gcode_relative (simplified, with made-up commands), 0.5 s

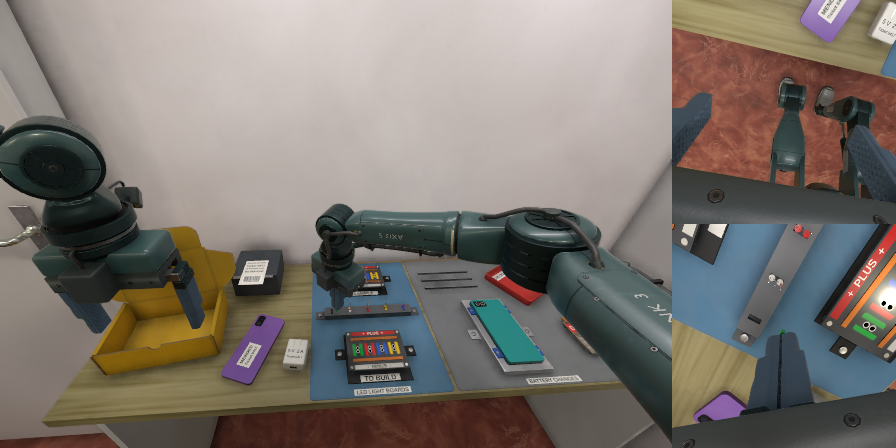R 528 -31 77, 1 -1 -100, -73 -68 0, 0. L 352 222 258, 0 0 -100, 0 -100 0, 110. Base. Camera 119 -5 534, 85 -5 -52, -6 -100 0

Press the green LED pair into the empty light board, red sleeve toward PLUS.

T1 G91 G1 X-29.9 Y-14.6 Z-0.6 A0.5 B-0.2 C-52.5 S0.5
